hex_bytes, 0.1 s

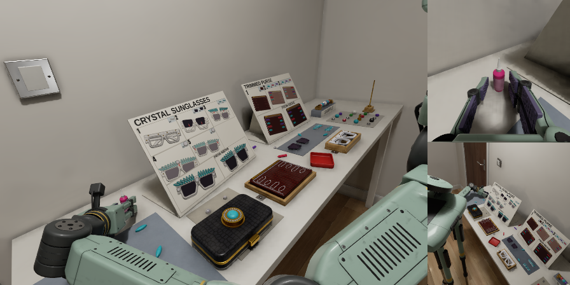R -295 369 473, -8 42 90, 100 0 9, 40. Base. Camera 401, -4 39 92, 100 10 0

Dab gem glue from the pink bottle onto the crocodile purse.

80380080E800800800A9C800800800
